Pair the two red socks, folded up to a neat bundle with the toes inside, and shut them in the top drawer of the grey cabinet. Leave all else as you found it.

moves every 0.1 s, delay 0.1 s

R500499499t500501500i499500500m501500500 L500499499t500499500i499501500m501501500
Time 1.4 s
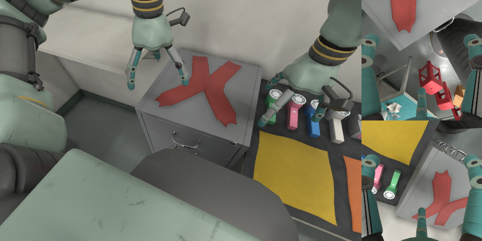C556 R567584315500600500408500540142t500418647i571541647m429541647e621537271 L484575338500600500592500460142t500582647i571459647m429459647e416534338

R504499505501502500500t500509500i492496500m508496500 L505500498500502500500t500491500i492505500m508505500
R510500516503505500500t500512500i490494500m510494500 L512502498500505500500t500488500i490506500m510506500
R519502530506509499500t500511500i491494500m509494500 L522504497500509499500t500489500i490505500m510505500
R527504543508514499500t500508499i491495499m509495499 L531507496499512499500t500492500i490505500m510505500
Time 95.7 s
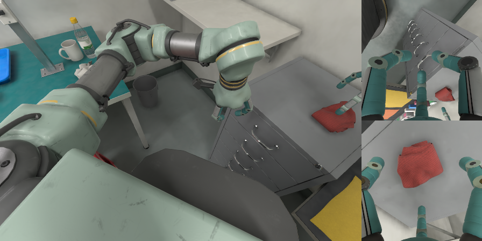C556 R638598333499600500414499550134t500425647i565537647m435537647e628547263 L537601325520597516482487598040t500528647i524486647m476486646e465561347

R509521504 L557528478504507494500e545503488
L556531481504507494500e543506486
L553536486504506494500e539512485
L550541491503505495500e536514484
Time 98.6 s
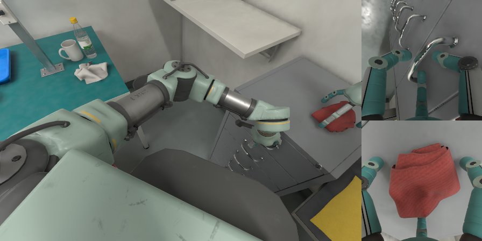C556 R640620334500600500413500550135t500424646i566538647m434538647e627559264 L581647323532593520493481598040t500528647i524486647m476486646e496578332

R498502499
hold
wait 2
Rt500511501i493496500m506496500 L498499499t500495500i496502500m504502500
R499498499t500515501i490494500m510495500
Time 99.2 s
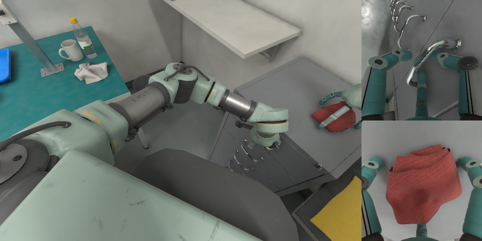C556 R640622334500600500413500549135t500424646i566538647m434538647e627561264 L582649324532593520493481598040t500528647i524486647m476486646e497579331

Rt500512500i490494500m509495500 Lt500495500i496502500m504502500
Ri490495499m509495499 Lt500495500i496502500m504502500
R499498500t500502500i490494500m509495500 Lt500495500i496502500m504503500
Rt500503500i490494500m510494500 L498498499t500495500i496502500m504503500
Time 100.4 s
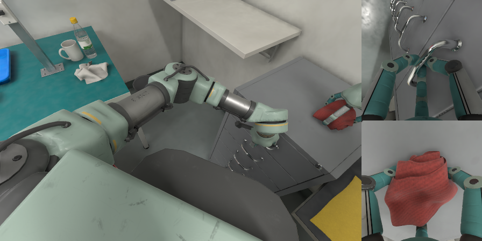C556 R641622334500600500413500549070t500453647i536521647m465520647e626561265 L581649323532593520493481598007t500510647i511494647m490494647e497579332

Rt500528490i464479482m536479481 L487499493t500499500i498501499m502501499
Rt500524492i472483486m528484486 L485499491t500492495i489506493m511506493
Rt500511498i489494497m511494498 L480500488t500481487i477513481m523513481
Rt500500502i497500503m503501503 L473500484499499501500t500471478i468518468m533518468
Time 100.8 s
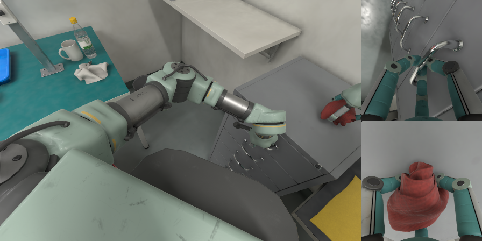C556 R641622334500600500413500549015t500478640i512505638m489504637e626561264 L580649322533592521493480598000t500509648i507496647m493497647e495579332

Rt500498503i499502504m501502504 L462499477498499503500t500470478i467518468m533517468
Rm500502503 L454498472498499503500
Rt500501501i498500501m502500502 L451498470498500503500
Rt500510498i488494496m511494496 L451498469497500504500
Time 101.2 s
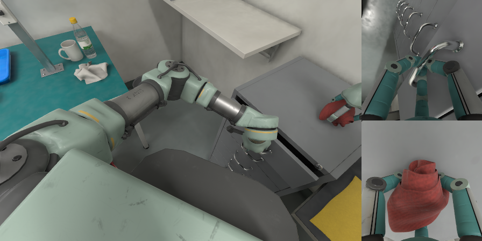C556 R640621334500600500413500549020t500475645i514507643m488506643e626561264 L571649317531593520493481598000t500506646i505497645m495498645e491579335

Rt500516494i481490490m519490490 L450498469497500504500
Rt500510497i487493494m512494494 L449498468497500504500
Rt500505499i491496497m508497497 L448498467497500504500e484498507
Rt500502500i494498499m505499499 L449498468497500504500
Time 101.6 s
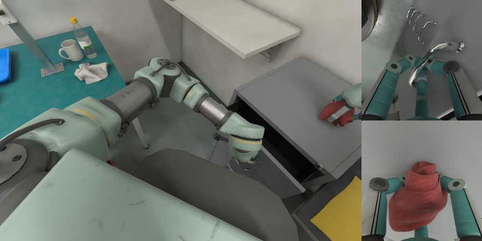C556 R641622334500600500413500549014t500480644i513505644m490504643e626561264 L557649308528595517494484598000t500506646i505497645m495498645e484579337

Rt500501500i496499499m503500499 L454498471497500504500m531517470
Rt500501500i496500499m503500500 L462498475
Rt500501500i497500499m502500500 L474498483
R499498499t500501500i498500500m501501500 L485498489499500502500
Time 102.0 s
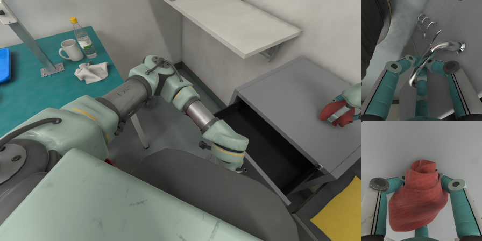C556 R641621334500600500413500549017t500478646i514507645m489505645e627561264 L543649299524596515495486599000t500506646i505497645m495498645e481579339

R499491498500498500500t500501500
R498481498500496500500t500501500i499500500m501501500 L497498497
R497469498500494500500t500501500
R495460498500491500500t500501500
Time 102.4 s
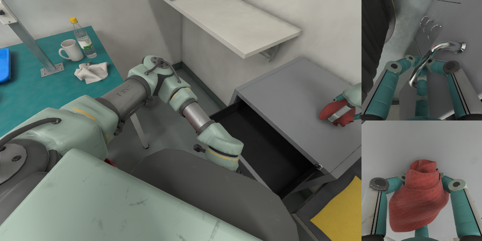C556 R641620334500600500412500548019t500477646i514508646m488507646e627560264 L539649297522596514495486599000t500506646i505497645m495498645e480579339

R489456495500487499500m501500500
R483456491500484499500t500501500
R474463486500481500500
R466472483500479500500
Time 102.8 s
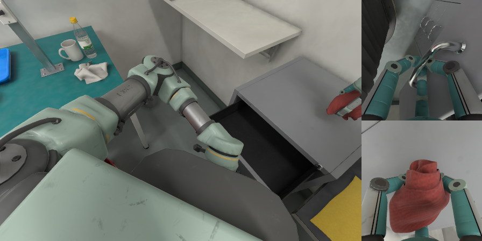C556 R639608333500600500407500537020t500477647i515508647m487507646e628552263 L539649297522596514495487599000t500506646i505497645m495498645e480579339

R461482480500478500500
R458488480500478500500
R463492481500481500500
R469494485500484501500
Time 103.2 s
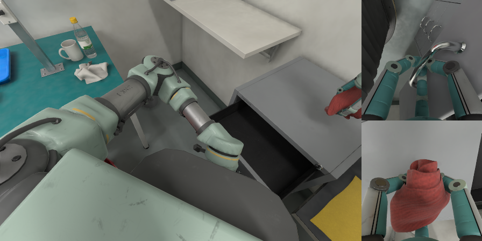C556 R629602328500600500401500516020t500477647i514509647m487507646e631549257 L539649297522596514495487599000t500506646i505497645m495498645e480579339

R480495490
R488497494
R494498497500498500500
hold
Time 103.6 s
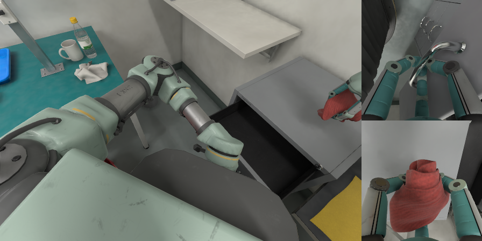C556 R621600324500600500400500502020t500477647i514509647m487507646e633548255 L539649297522596514495487599000t500506646i505497645m495498645e480579339

hold
R499498499
hold
hold
hold
hold
hold
R499498499
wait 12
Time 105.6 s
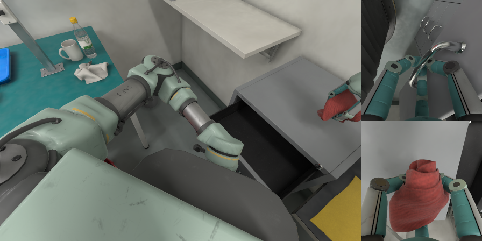C556 R621600324500600500400500502020t500477647i514509647m487507646e633548254 L539649297522596514495487599000t500506646i505497645m495498645e480579339

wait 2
R497498499500499500500
R490499497500495500500
R481499493500490500500
R470501489500484500500
R462502486500480500500
R456502484500477500500
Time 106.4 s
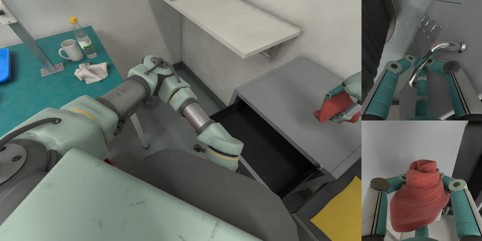C556 R618601323500600500400500496020t500477647i514509647m487507646e633548254 L539649297522596514495487599000t500506646i505497645m495498645e480579339

R454503483500475500500
R452503483500474500500
R452503483500474500500
R452503483500474500500
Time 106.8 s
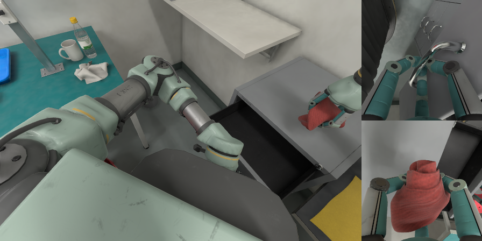C556 R604602318500600500405500469020t500477647i514509647m487507646e633549254 L539649297522596514495487599000t500506646i505497645m495498645e480579339

R453503483500474500500
R453503482500474500500
R453504482500475500500
R453509482500475500500
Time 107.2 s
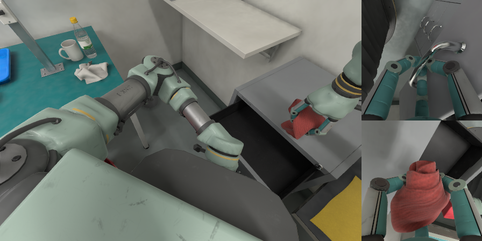C556 R590603313500600500417500445020t500477647i514509647m487507646e632550257 L539649297522596514495487599000t500506646i505497645m495498645e480579339

R455518483500476500500
R463533487499480500500
R474548490499486500500
R485559494
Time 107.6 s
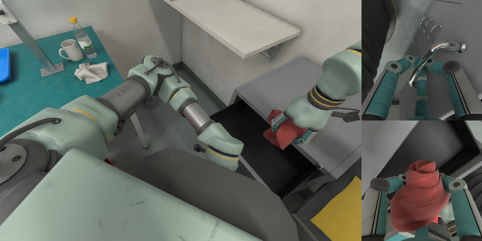C556 R577608308500600500433501425020t500477647i514509647m487507646e629552261 L539649297522596514495487599000t500506646i505497645m495498645e480579339

R492564496
R496566497
R498566498
R499565497
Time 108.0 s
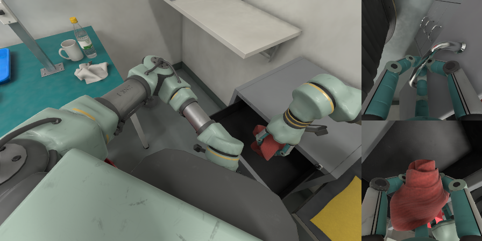C556 R574627307500600500438500421020t500477647i514509647m487507646e627564263 L539649297522596514495487599000t500506646i505497645m495498645e480579339

R500562496
R502552492
R503541489501500500500
R504530487
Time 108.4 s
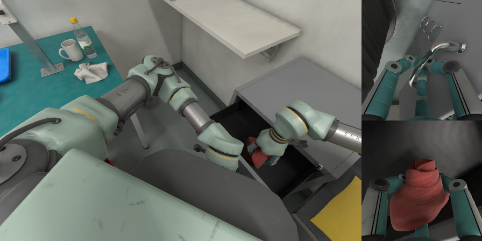C556 R574647306500600499439499421020t500477647i514509647m487507646e626576261 L539649297522596514495487599000t500506646i505497645m495498645e480579339

R504523486
R503514489
hold
hold
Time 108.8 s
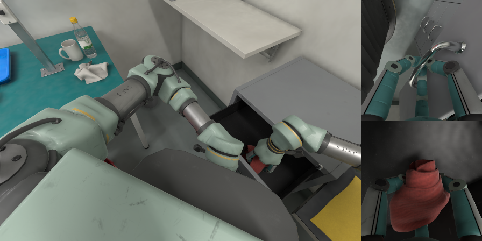C556 R575656303500600500439500421020t500477647i514509647m487507646e626581257 L539649297522596514495487599000t500506646i505497645m495498645e480579339

hold
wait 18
Ri499499500m501500500
Rt500493501i506503502m493504502
R499498500t500478501i522513502m477514502
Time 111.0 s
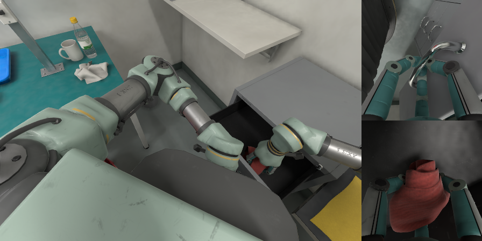C556 R576656302500600500439500421021t500477647i515509647m487507646e627582256 L539649297522596514495487599000t500506646i505497645m495498645e480579339

Rt500468500i533519500m466520500
R499497500t500473499i529517498m470517499
hold
hold
